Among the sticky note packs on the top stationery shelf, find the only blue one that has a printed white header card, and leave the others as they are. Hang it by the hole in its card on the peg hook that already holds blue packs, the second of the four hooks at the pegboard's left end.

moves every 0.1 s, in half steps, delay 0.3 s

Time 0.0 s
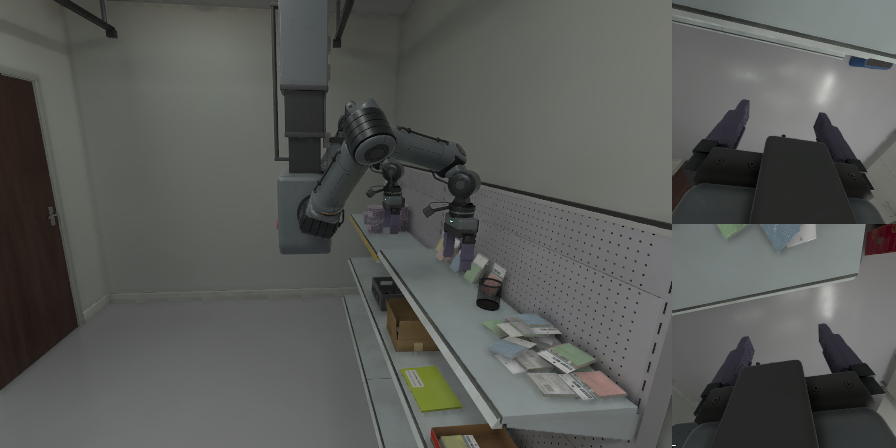C514 R586584473500600500510500401094e519501439 L553584559500600500510500401094e517485624

hold
B501498497
B503491488
B505482475
B507473463
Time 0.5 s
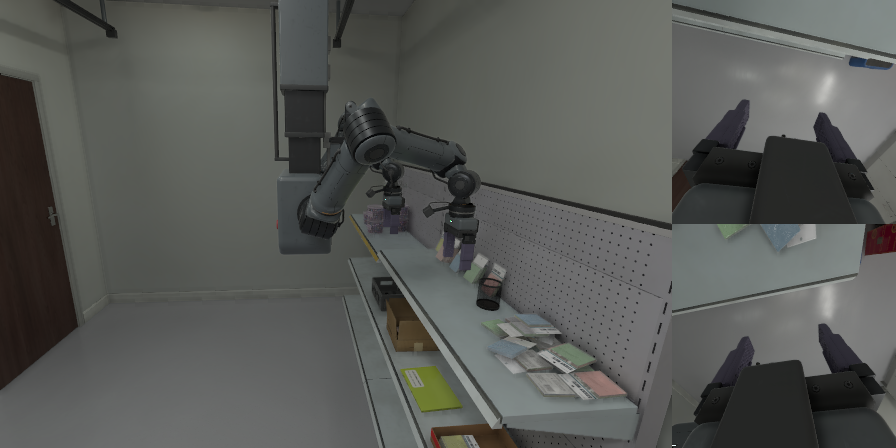C514 R586584473500600500510500401094e519501439 L553584559500600500510500401094e517485624

B509465452
B511458443
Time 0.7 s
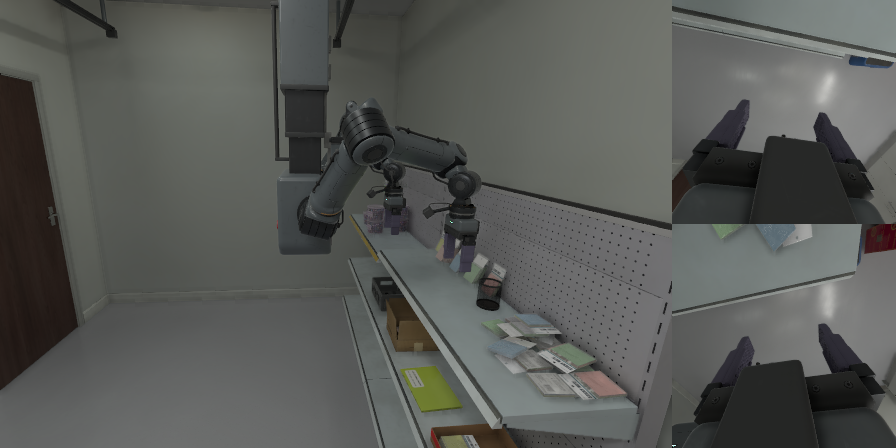C514 R585584468500600500508500400094e518501436 L554584555500600500508500400094e518485622

B512453436
B513448430
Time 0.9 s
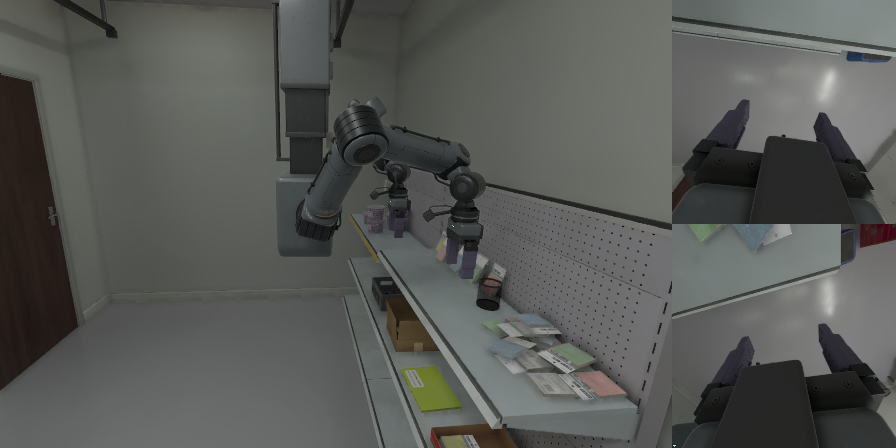C514 R582584455500600500501500400094e514501429 L557584544500600500502500400094e524485614

B513446426
B513445424
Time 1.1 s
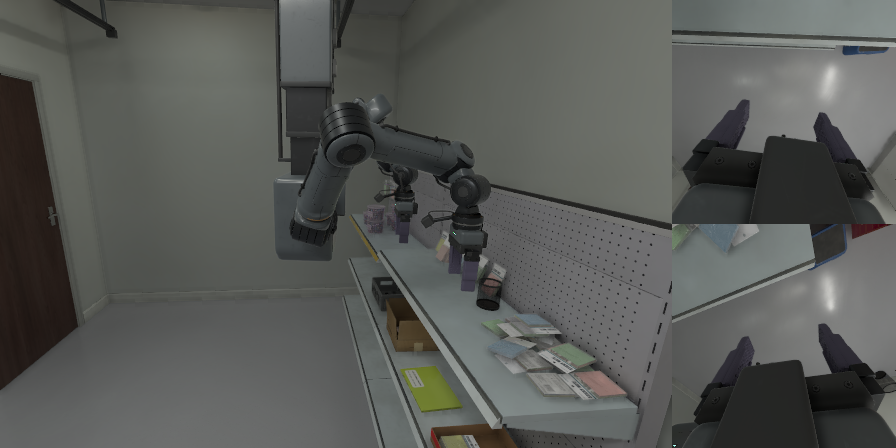C514 R576584436500600500492500400094e506501417 L559584526500600500492500400094e532485601

B513445425
B513447427
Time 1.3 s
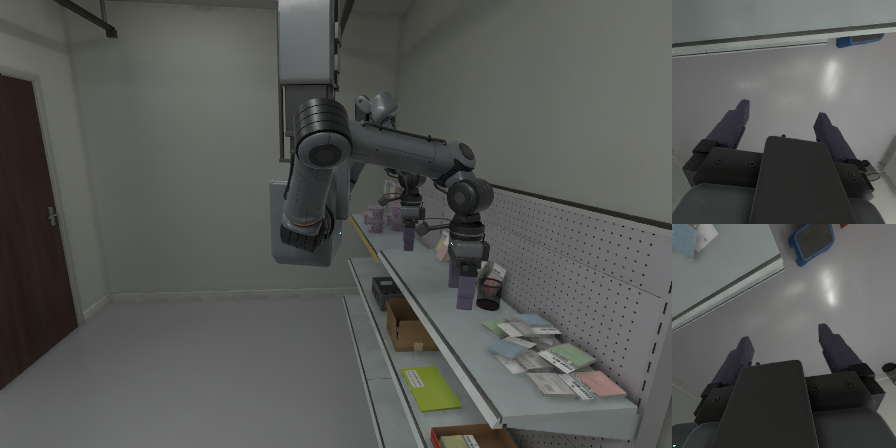C514 R566584413500600500481500402094e496501403 L560584505500600500481500402094e541485583

B512450432
B511455438
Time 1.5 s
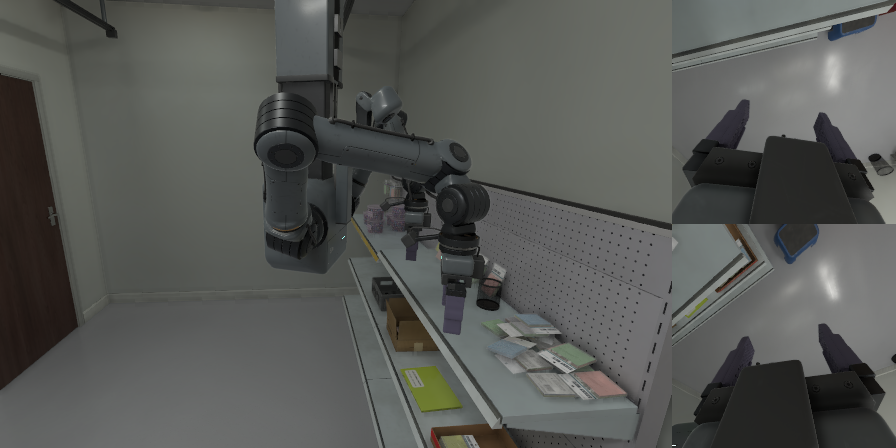C514 R554584392500600500470500405094e482501390 L558584484500600500470500405094e549485563

B510461447
B509469456
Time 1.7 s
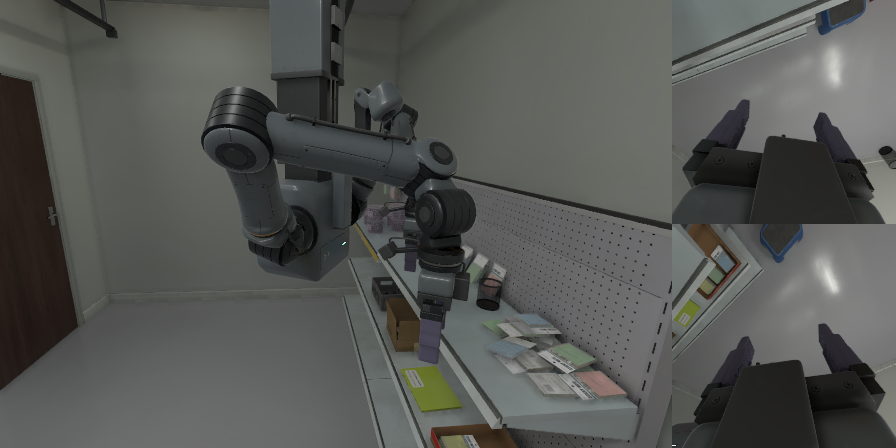C514 R539584372500600500459500409094e468501378 L554584463500600500460500409094e554485543

B507477467
B504485479
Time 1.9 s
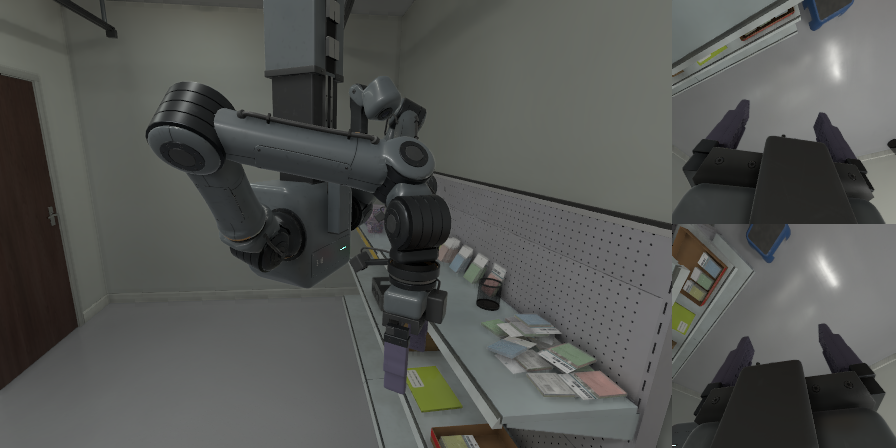C514 R526584357500600500451500413094e455501370 L549584447500600500451500413094e556485525

B502493491
hold
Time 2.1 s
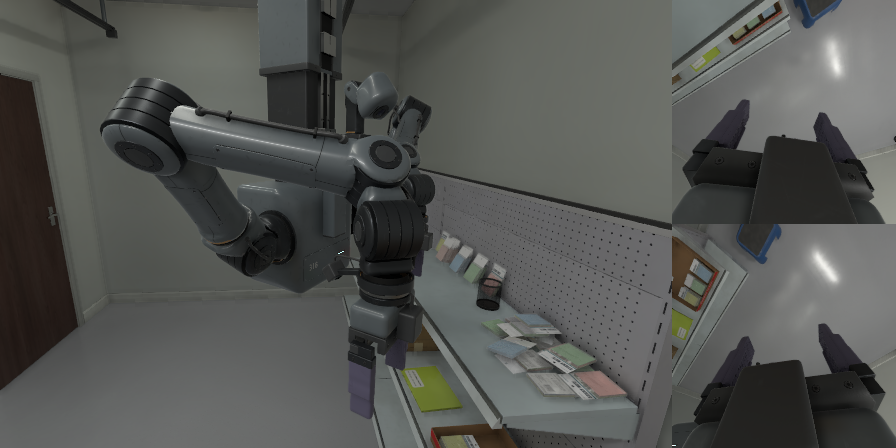C514 R516584348500600500446500416094e444501364 L545584436500600500446500416094e556485512

hold
hold
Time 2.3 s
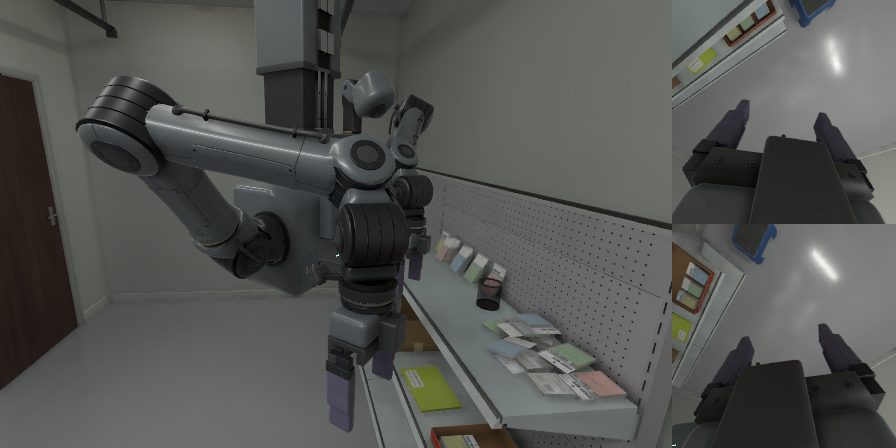C514 R511584344500600500444500417094e439501362 L542584431500600500444500417094e556485505

hold
hold
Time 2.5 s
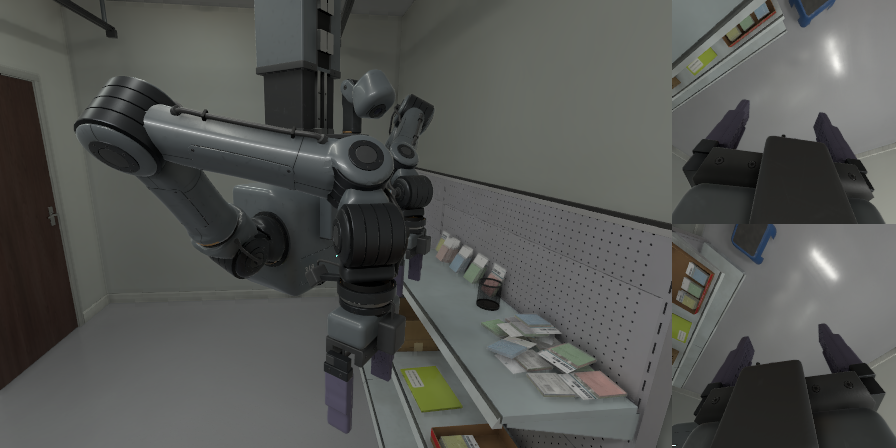C514 R512584345500600500444500417094e439501362 L543584432500600500444500417094e556485505

hold
L500500500500478500460
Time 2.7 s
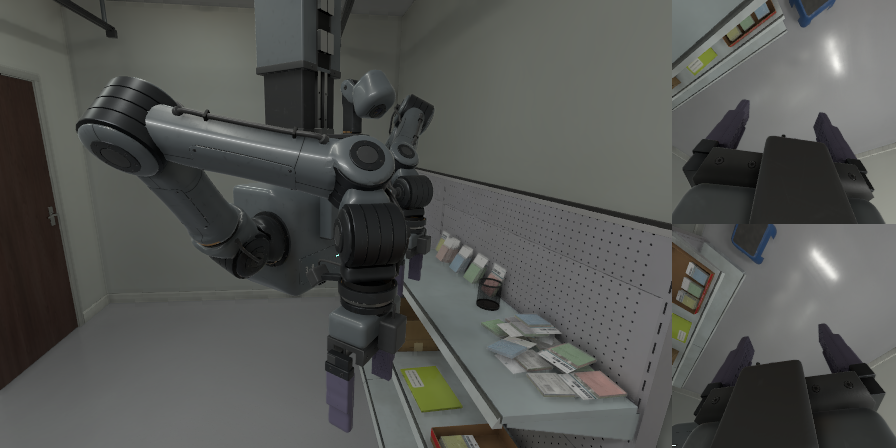C514 R512584345500600500444500417094e439501362 L543584432500600500444500417094e557485505

L500500500500450500460
L500500500500424500460
L500500500500404500500
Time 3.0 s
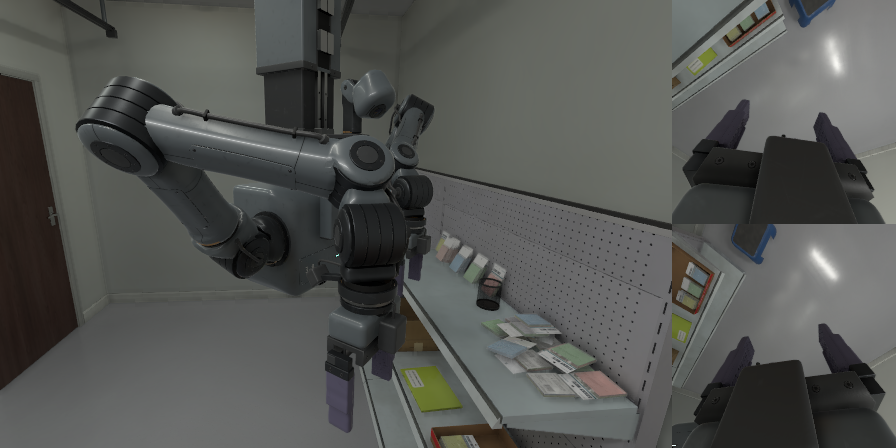C514 R512584345500600500444500417094e439501362 L543584432500600500444500417094e557485505

L500500500500396500500
L500500500500394500460e520512494
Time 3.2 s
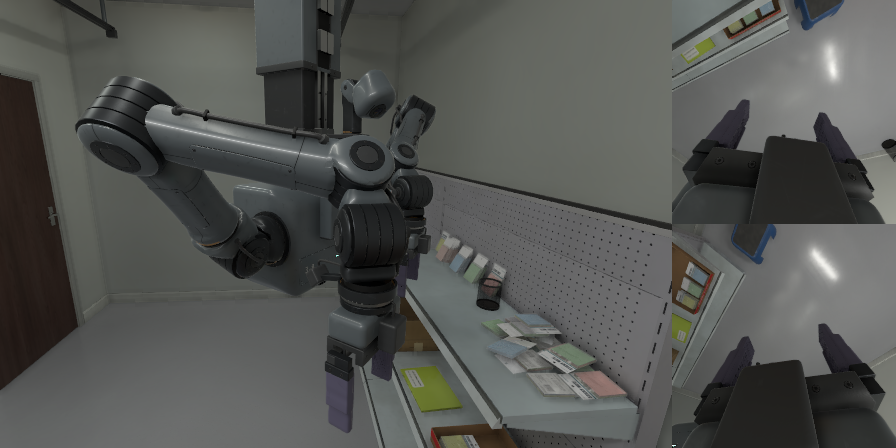C514 R512584345500600500444500417094e439501362 L543584432500600500460500409094e558485505

L500500500500392500462
L500500500500392500500
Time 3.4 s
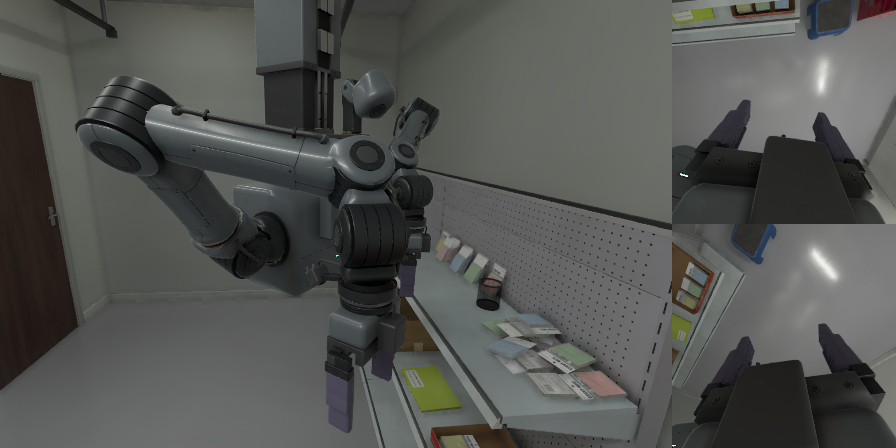C514 R512584345500600500444500417094e439501362 L543584432500600500494500400084e561487504

L500500500500394500500
L500500500500394500500e518514494
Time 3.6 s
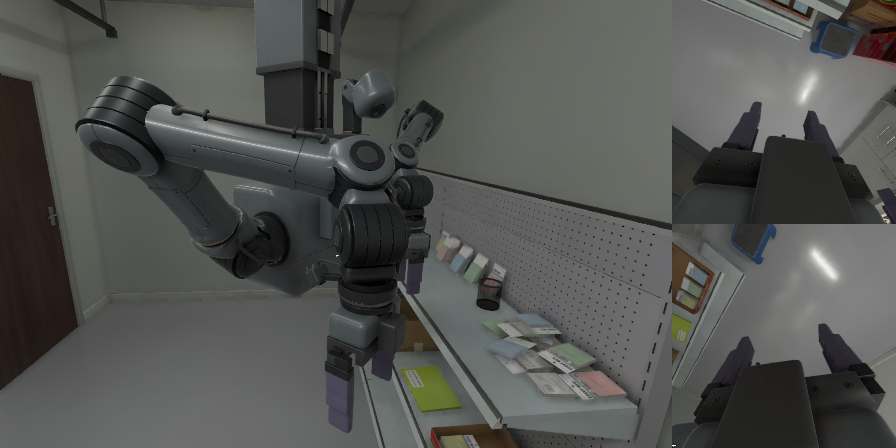C514 R512584345500600500444500417094e439501362 L543584432500600500534500406055e563489504

L500500500500392500500
L500500500500392500500
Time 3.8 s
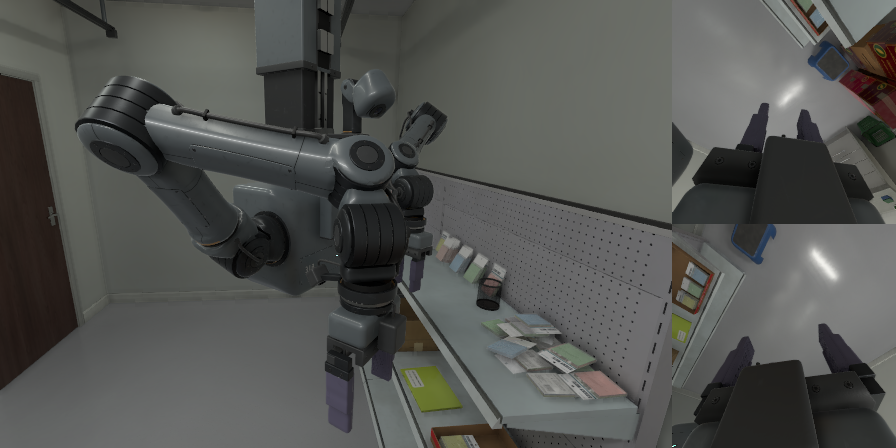C514 R512584345500600500444500417094e439501362 L543584432500600500569500428035e566491503

L500500500500392500500
L500500500500392500500e513514493
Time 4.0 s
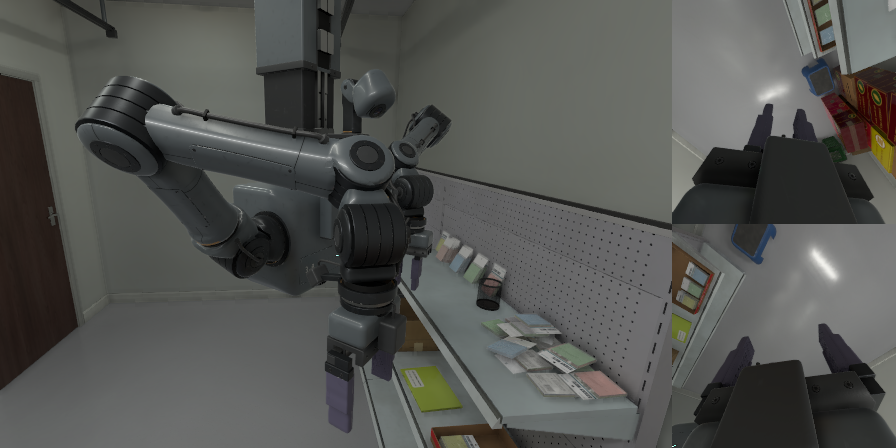C514 R512584345500600500444500417094e439501362 L543584432500600500592500461032e568492502

L500500500500394500500
L500500500500394500500
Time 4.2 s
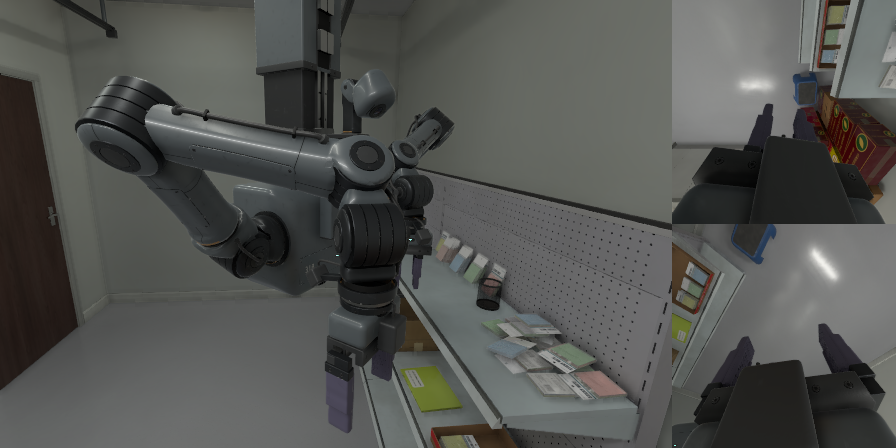C514 R512584345500600500444500417094e439501362 L543584432500600500600500501032e571494501

L500502500502392500500
L500500500502394500500e509514491
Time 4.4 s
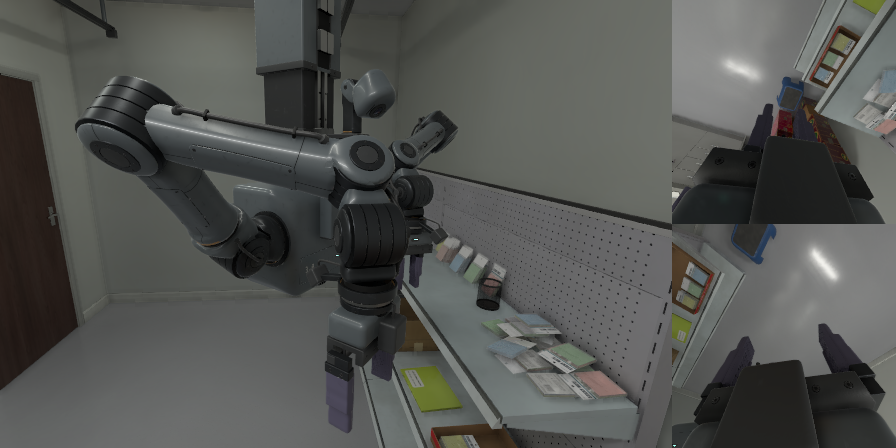C514 R512584345500600500444500417094e439501362 L543584432500600500591500541032e573496501

L500500500500394500500
L500500500500392500500e498498500
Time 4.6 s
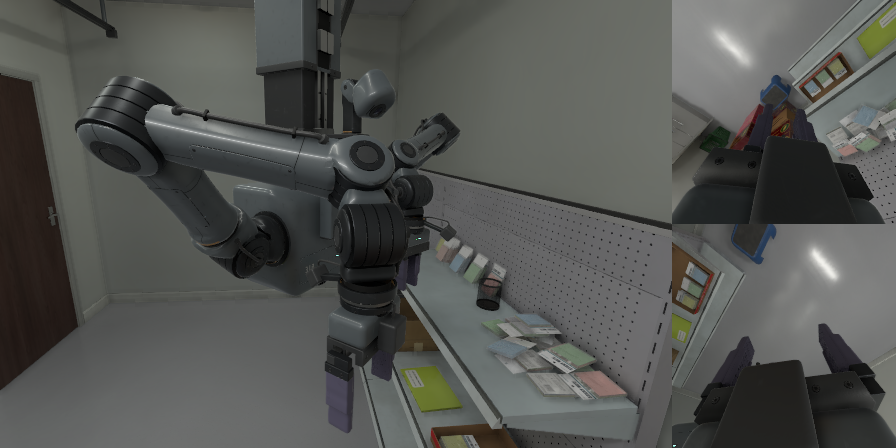C514 R512584345500600500444500417094e439501362 L543584432500600500568500574032e574498500

L500500500500392500500e494492501
L500500500500396498500
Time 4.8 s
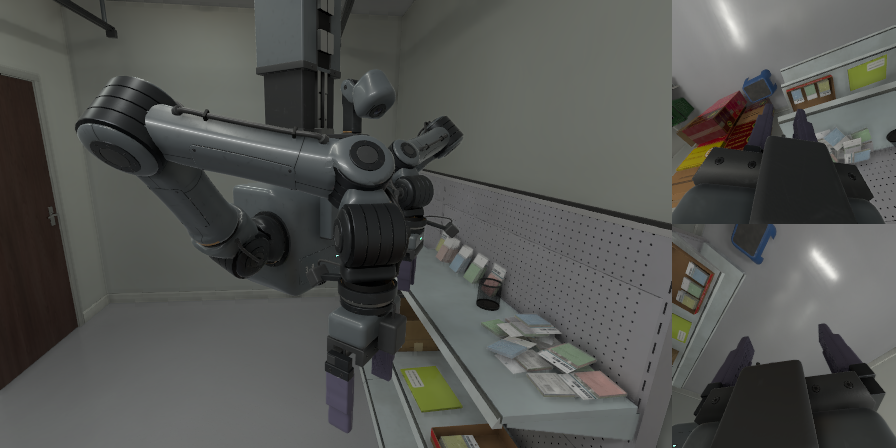C514 R512584345500600500444500417094e439501362 L543584432500600500533500594032e576500499

L500502500500412500500e496496500
L500500500500432500500
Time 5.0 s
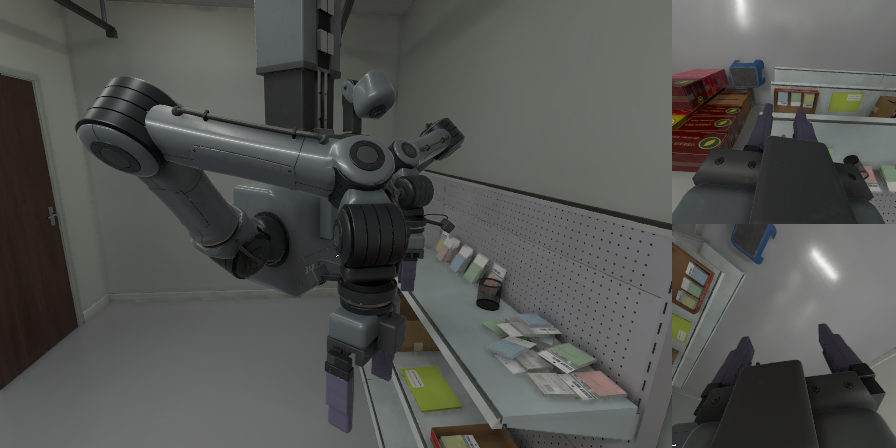C514 R512584345500600500444500417094e439501362 L543584432500600500493500600032e576500499

L502500502500460500500
L506502503e503500508
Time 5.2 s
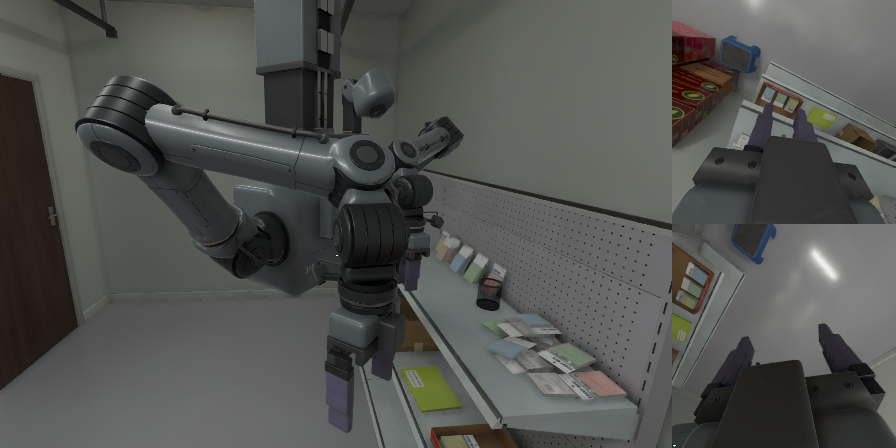C514 R512584345500600500444500417094e439501362 L543584432500600500455500589032e576500498

L519506512500496500500
L532510521500494500500
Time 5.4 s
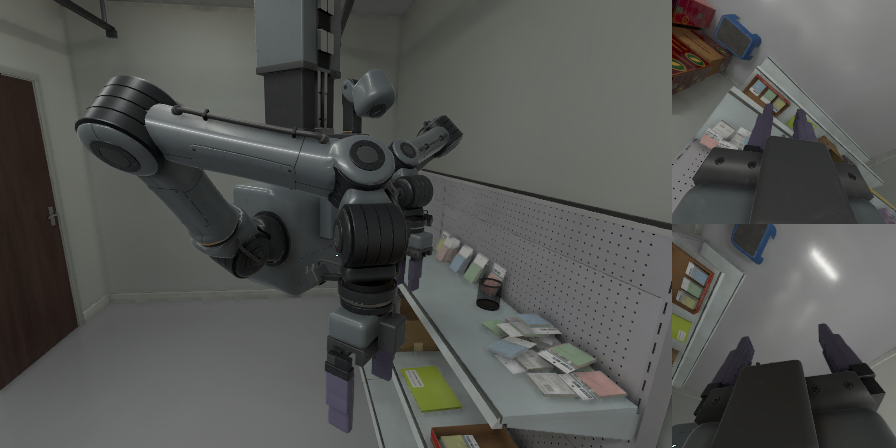C514 R512584345500600500444500417094e439501362 L543584432501600500432500574032e575499499

L549516530500492500500
L566520538500488500500
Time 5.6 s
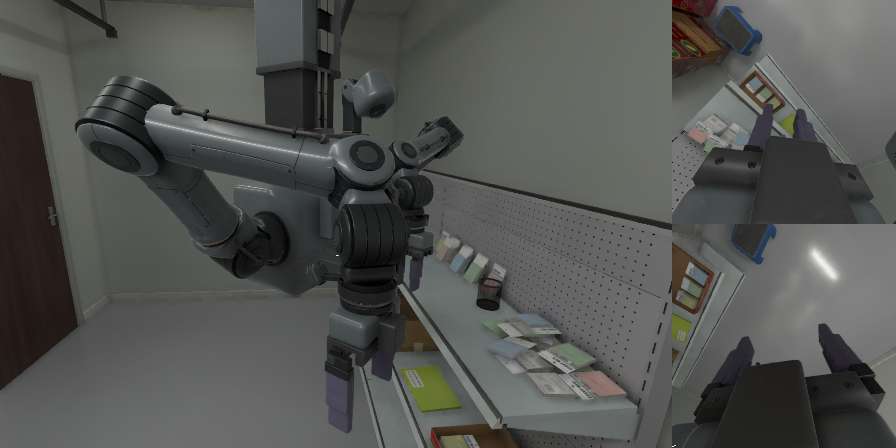C514 R512584345500600500444500417094e439501362 L543584432500600500428500569032e576500499

L578524545498486500500
L583526551498486500500e532522569
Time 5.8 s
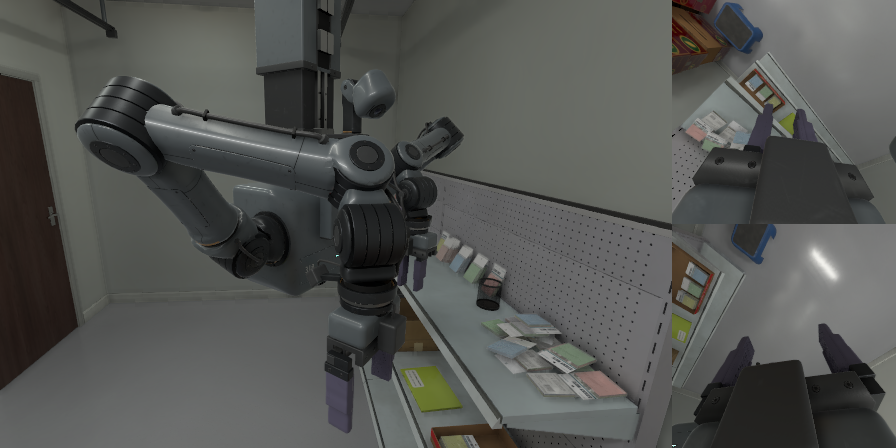C514 R512584345500600500444500417094e439501362 L547585434500600500426500568032e578500502

L585526553500484500500e526522568
L585526551500484500500e524526564
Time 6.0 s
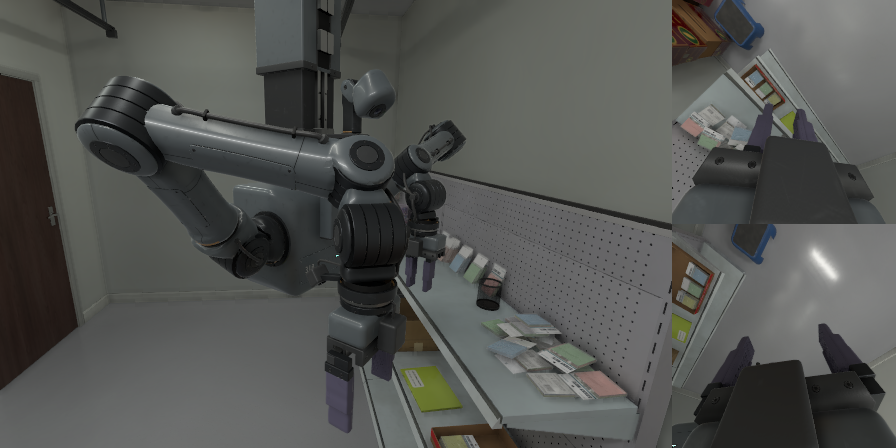C514 R512584345500600500444500417094e439501362 L554588438500600500423500564032e582503507

L585528551498484498500e514516565
L585528553498484498500e503506562
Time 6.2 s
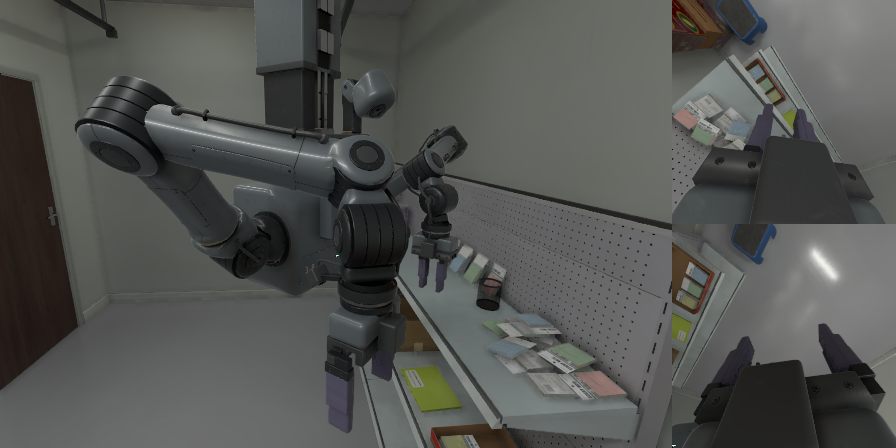C514 R512584345500600500444500417094e439501362 L563591444500600499420500560032e586505515

L585526553500484500500e505514558
L585526551500484500500e511526553
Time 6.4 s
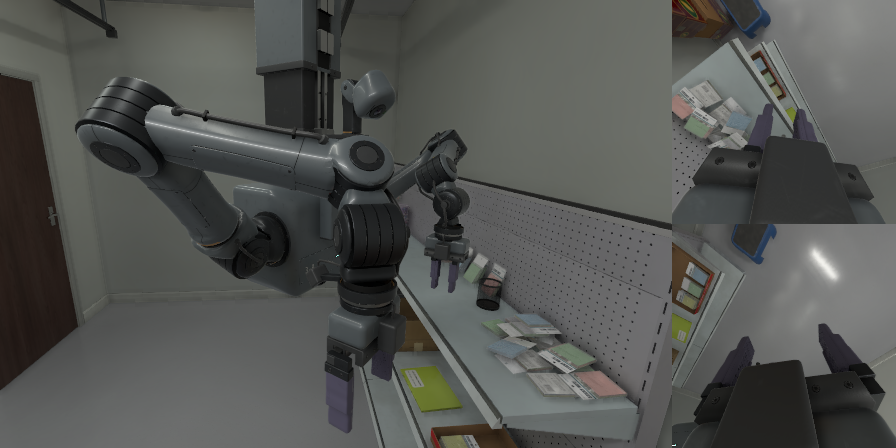C514 R512584345500600500444500417094e439501362 L572594450499600499416500555032e588508522

L585526551498484498500e512530549
L585526551498484498500e510528547
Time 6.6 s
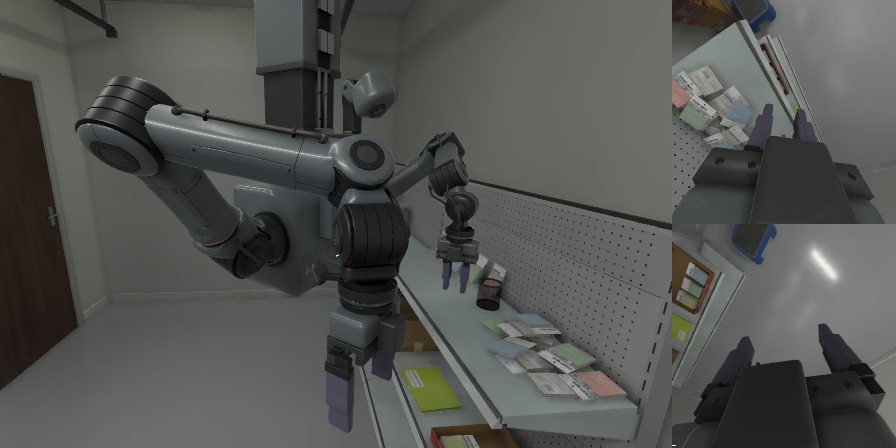C514 R512584345500600500444500417094e439501362 L582597456500600498413501550032e589509530

L587526553500484498500e508528541
L585526551500486498500e509536537
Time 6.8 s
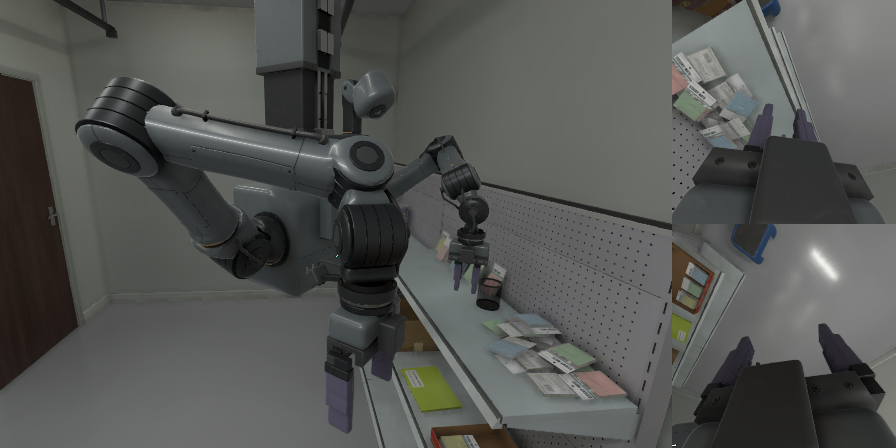C514 R512584345500600500444500417094e439501362 L591600461500600498410501544032e590512536

L585526551500486500500
L585528551500484500500
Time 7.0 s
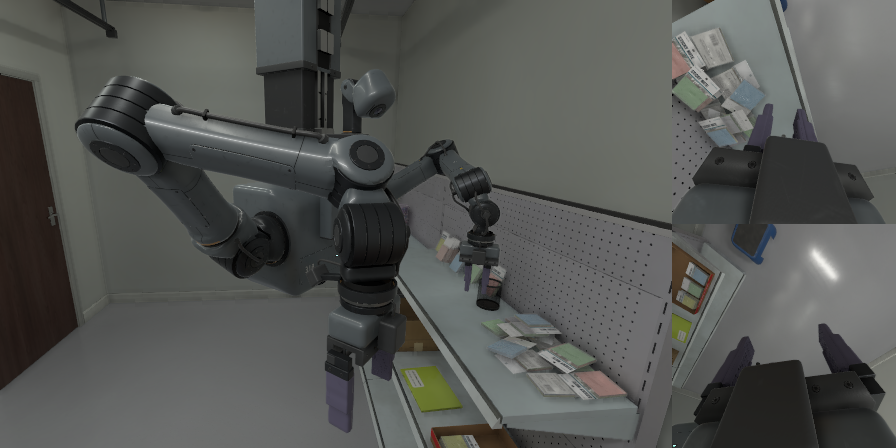C514 R512584345500600500444500417094e439501362 L601603467500600497408501539032e591515541

L585528551498484498500
L585528551498484498500
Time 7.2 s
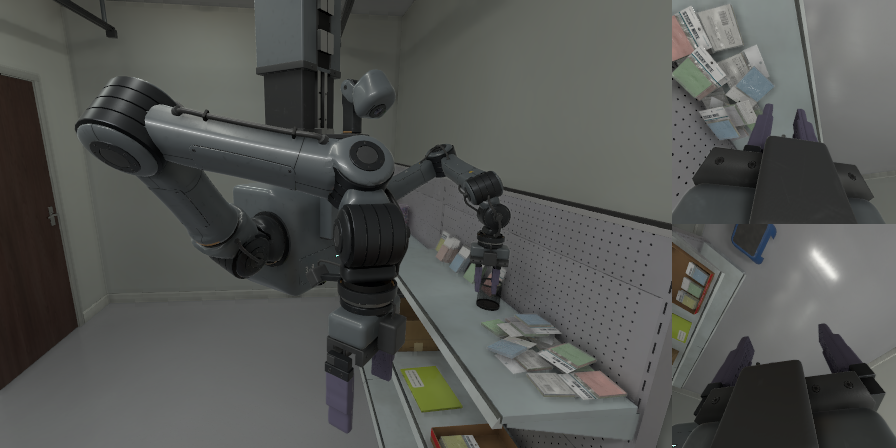C514 R512584345500600500444500417094e439501362 L610606473501600497406502533032e592519545

L587526553498484498500e505516510
L585526551500484500500
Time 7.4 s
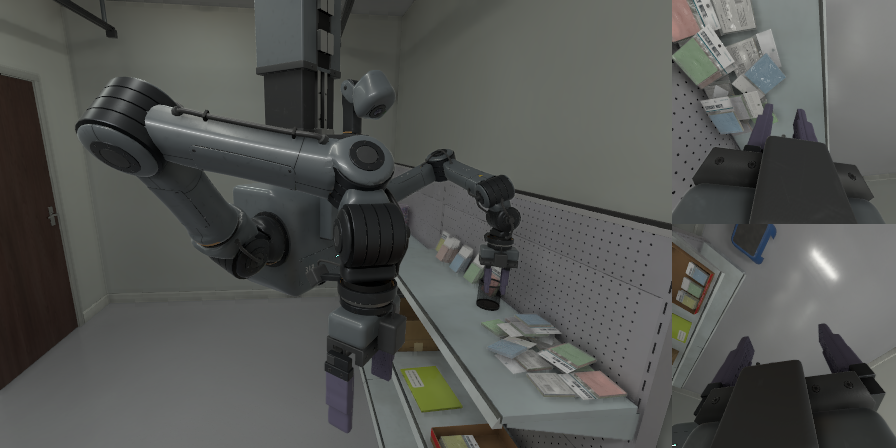C514 R512584345500600500444500417094e439501362 L620609478500600497404501528032e593523548

L585526549500484500500e512526497
L582528547498484498500e514536499
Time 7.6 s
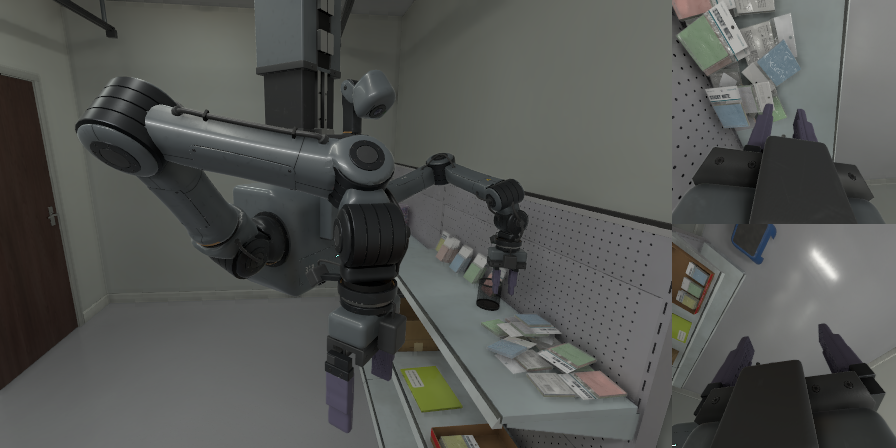C514 R512584345500600500444500417094e439501362 L629612484501600496402502522032e594526551

L572534542498484498500
L563542531500484498500
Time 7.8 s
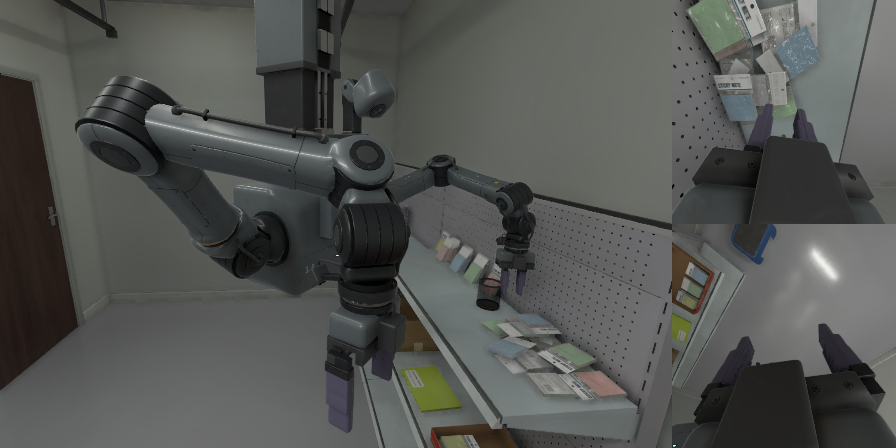C514 R512584345500600500444500417094e439501362 L638615490501600495401501516032e595527551

L550552516500484498500e519540482
L537556507498486500500e517544484
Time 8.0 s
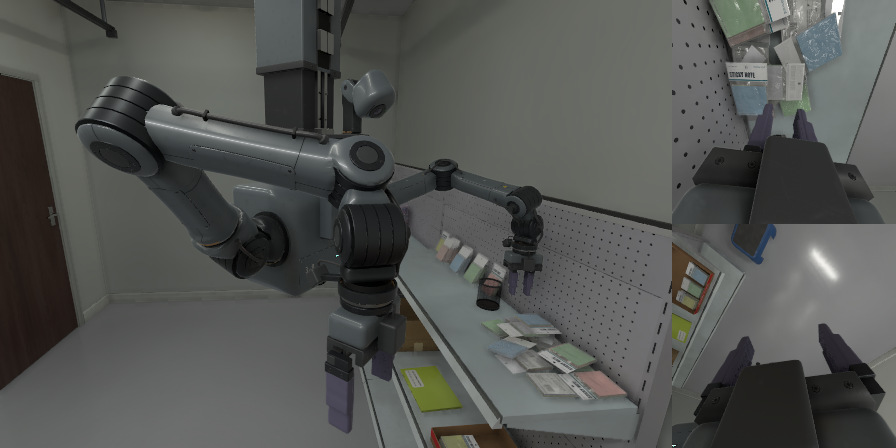C514 R512584345500600500444500417094e439501362 L648618495501600495400502510032e596531550

L527552506498488500500e513536487
L522538502500490498500e509528489
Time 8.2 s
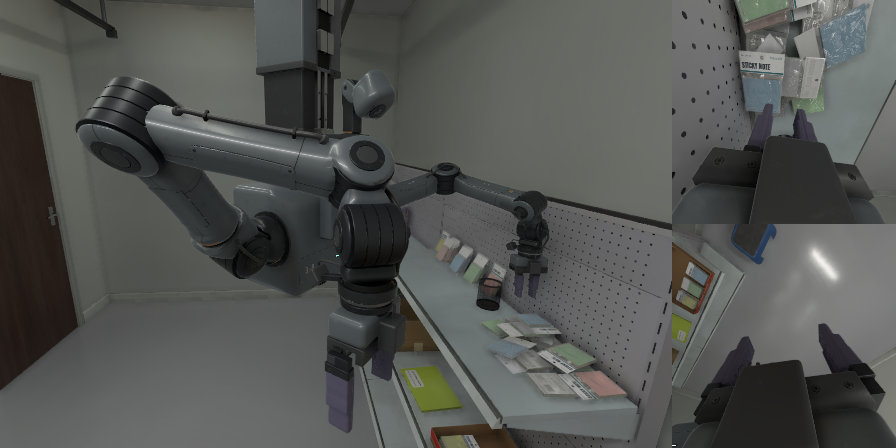C514 R512584345500600500444500417094e439501362 L655622499502600494400502503032e598534549

L514522499500494498500e505514492
L506510497e502506498
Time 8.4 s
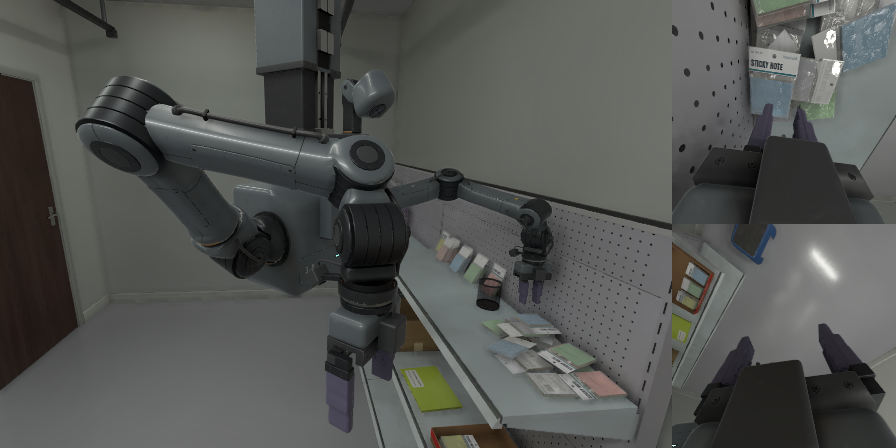C514 R512584345500600500444500417094e439501362 L659629500502600494400501498032e600539547

L502504500
hold
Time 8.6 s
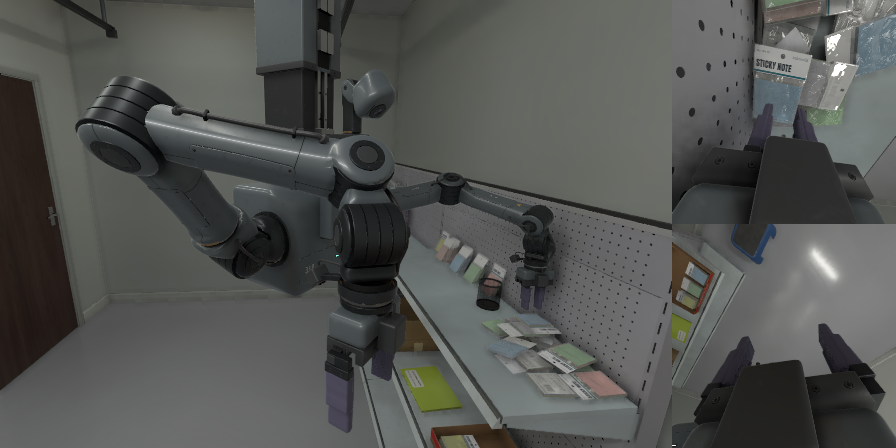C514 R512584345500600500444500417094e439501362 L661633501502600494400502494032e601543545

hold
hold
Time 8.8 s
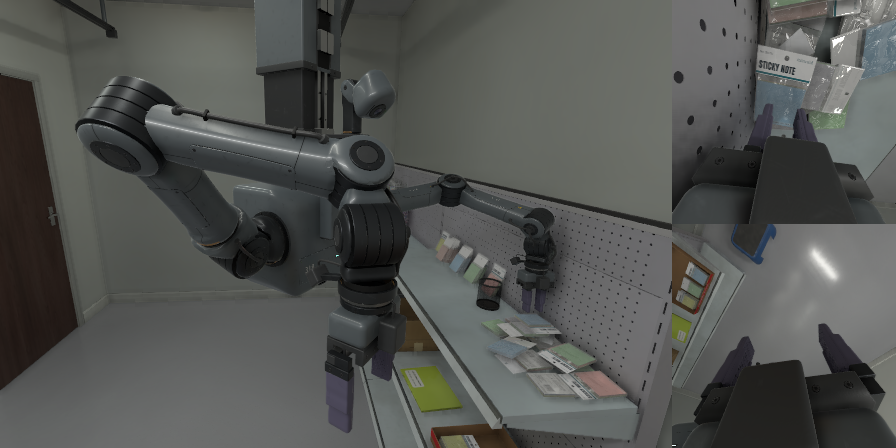C514 R512584345500600500444500417094e439501362 L662635500503600494400502493032e601543544

L500510500
L500520498500500502500
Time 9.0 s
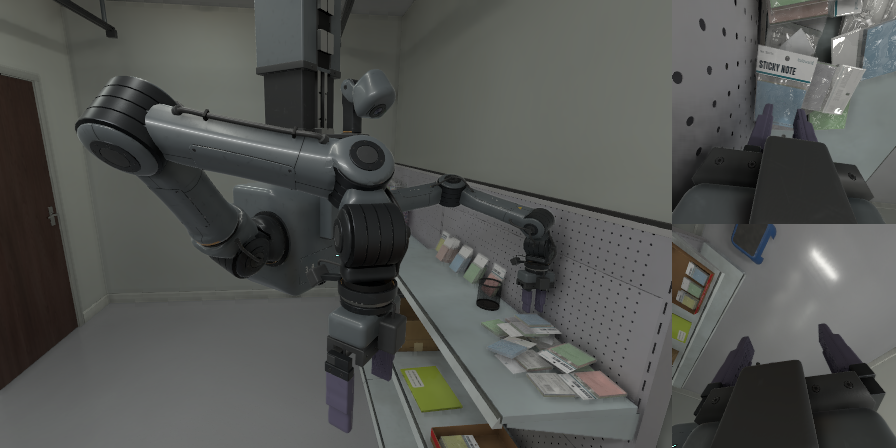C514 R512584345500600500444500417094e439501362 L662635501503600494400502493032e602544545

L502530496e505526494
L504532496
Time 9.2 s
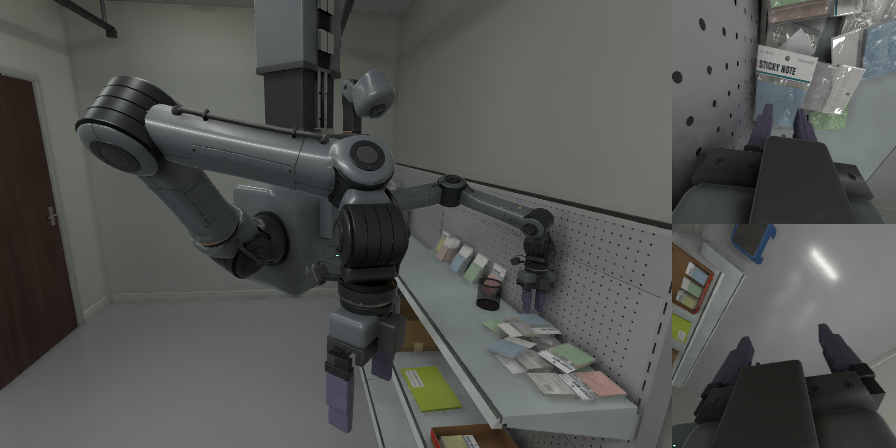C514 R512584345500600500444500417094e439501362 L662635500503600494400502493032e601544545

L502528500
L500518498
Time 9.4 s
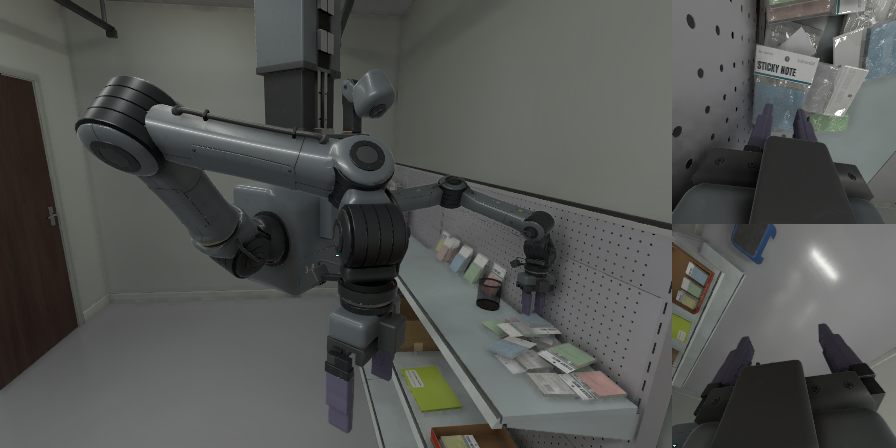C514 R512584345500600500444500417094e439501362 L662638500502600494400501493032e602545544

L494508497
L486506495
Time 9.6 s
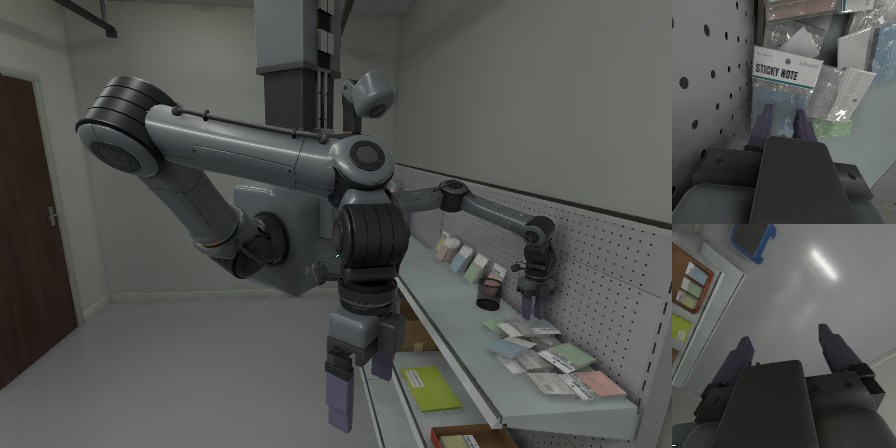C514 R512584345500600500444500417094e439501362 L663641500502600494400501493032e603548543

L482506496
L480506496
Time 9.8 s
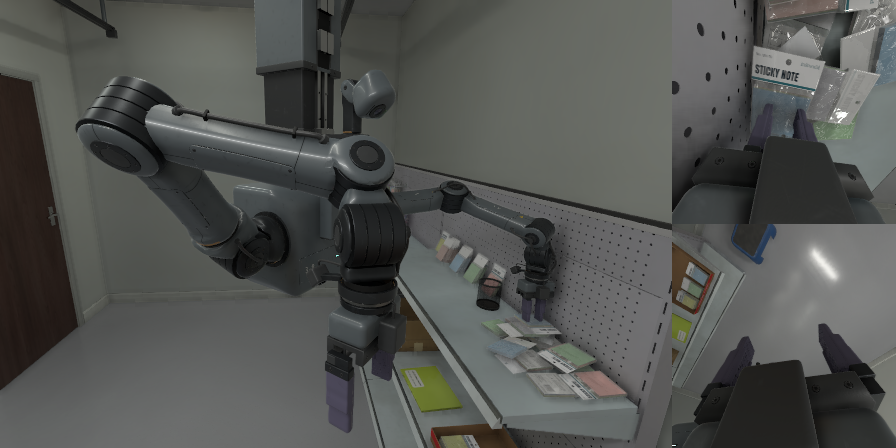C514 R512584345500600500444500417094e439501362 L663642500502600494400501493031e603549543

L486502497
L494494499500500502540
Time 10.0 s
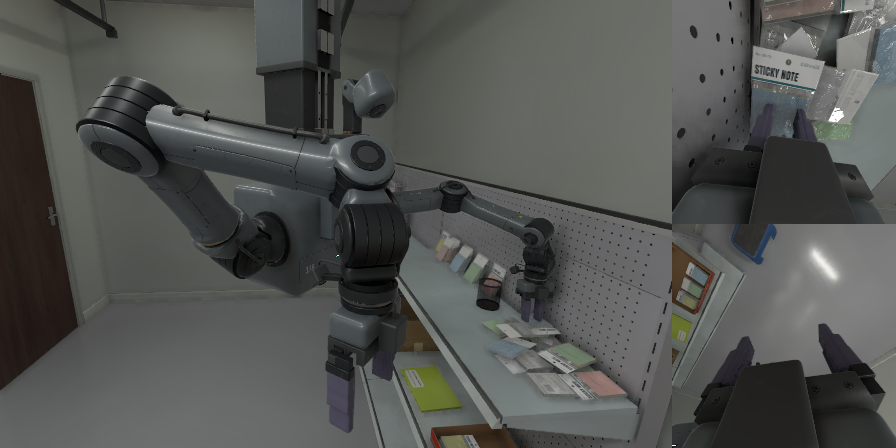C514 R512584345500600500444500417094e439501362 L661642499502600494400501493031e603549543

L502480496500500500540
L509468493500500500540
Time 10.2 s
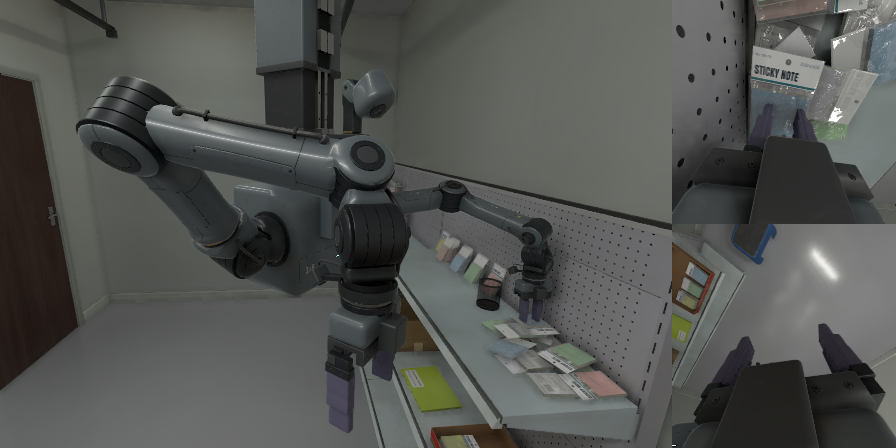C514 R512584345500600500444500417094e439501362 L660642499502600494400501493031e602549545

L509472493500500500540
L505484494500500500540
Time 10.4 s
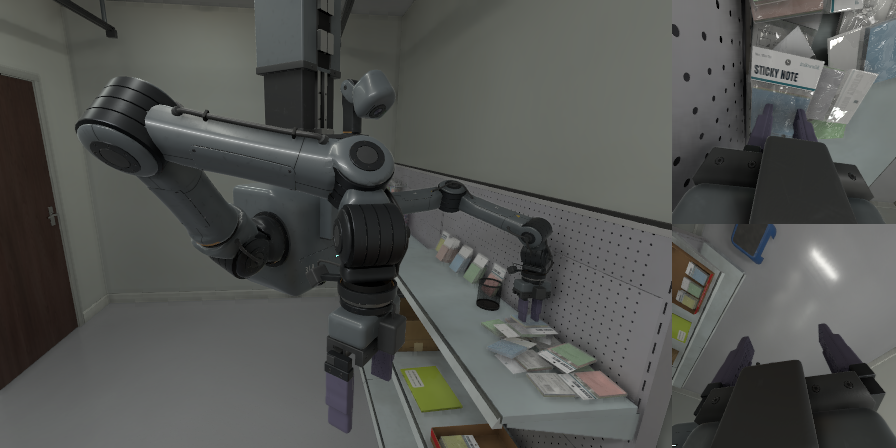C514 R512584345500600500444500417094e439501362 L659642499501600494400501493032e602549545

hold
hold
